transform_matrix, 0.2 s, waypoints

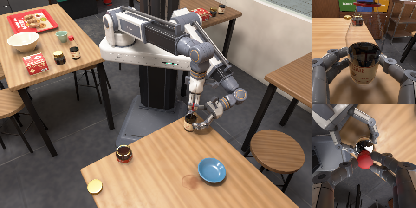R 473 269 156, 0 0 -100, 100 0 0, 19, tips 0 -18 145, 12 19 146, -12 17 146. L 471 275 52, 54 -80 -26, -83 -56 0, 48, tips 0 33 145, 12 -32 146, -12 -32 146. Camera 1202 253 833, -71 -14 -69, -20 98 1
right matrix: 0.002 1.000 0.002 0.473 1.000 -0.002 -0.002 0.269 -0.002 0.002 -1.000 0.156; gripper: 0.019; thumb: 0.000 -0.018 0.145; index: 0.012 0.019 0.146; middle: -0.012 0.017 0.146
left matrix: 0.145 -0.830 0.539 0.471 -0.218 -0.558 -0.800 0.275 0.965 -0.001 -0.262 0.052; gripper: 0.048; thumb: 0.000 0.033 0.145; index: 0.012 -0.032 0.146; middle: -0.012 -0.032 0.146

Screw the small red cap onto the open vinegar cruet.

right matrix: 0.625 0.781 0.001 0.472 0.781 -0.625 0.001 0.271 0.001 0.000 -1.000 0.156; gripper: 0.005; thumb: 0.000 0.004 0.135; index: 0.012 0.001 0.139; middle: -0.012 0.001 0.140
left matrix: 0.146 -0.824 0.547 0.471 -0.219 -0.566 -0.795 0.276 0.965 -0.004 -0.263 0.052; gripper: 0.033; thumb: 0.000 0.008 0.137; index: 0.012 -0.013 0.142; middle: -0.012 -0.012 0.141
